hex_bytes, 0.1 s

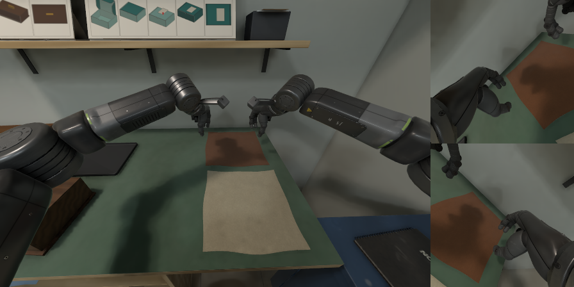R 167 293 501, 0 99 13, -21 -13 97, 41, tips 15 19 124, 24 75 125, 6 75 125, -10 40 66, -21 39 59. L -45 287 499, 0 99 15, -19 15 -97, 42, tips 15 -18 124, 23 -76 125, 7 -76 125, -10 -40 66, -21 -39 59. Base. Head 0 26. Camera 412, 0 59 81, 100 0 0

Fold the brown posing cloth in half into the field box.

7C783188784480F7F690F80080080080080080080080080080080080080080080084D7AF87F7D18237F18F4800800800800800800800800800800800800800800800800800800800800
